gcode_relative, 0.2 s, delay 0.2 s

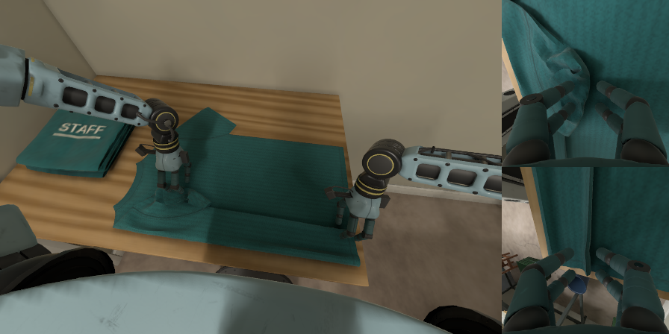R 296 -228 830, -40 0 -91, 91 0 -40, 30, tips 19 -23 131, 19 23 131, -19 23 131, -19 -23 131. L 362 266 830, -30 0 -95, 95 0 -30, 30, tips 19 23 131, 19 -23 131, -19 -23 131, -19 23 131. Base. Head 8 58. Camera 122 9 1365, 52 7 -85, 14 -99 0

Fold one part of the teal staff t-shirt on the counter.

T1 G91 G1 X8.8 Y0.0 Z0.5 A0.1 B-3.0 C0.0 S30.2
T2 G91 G1 X10.2 Y0.1 Z-0.1 A-0.4 B-2.9 C0.1 S30.1
